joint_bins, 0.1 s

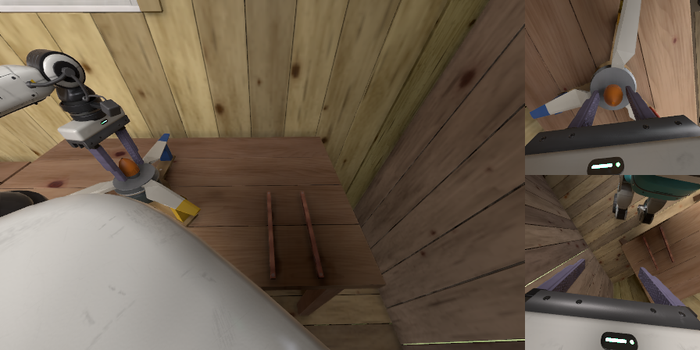R joints 155 25 -126 80 -35 102 -138, 404 -175 408, 0 0 -100, 0 100 0, 128. L joints 87 120 -79 109 -86 98 -73, 201 592 126, 0 0 -100, -89 -46 0, 63. Torso joints 307. Base. Head 37 45. Camera 135 49 479, 56 43 -71, 60 -80 0

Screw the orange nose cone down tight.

128 128 128 128 128 128 128 255 128 128 130 128 128 129 128 125 128 128 128 128 128 128
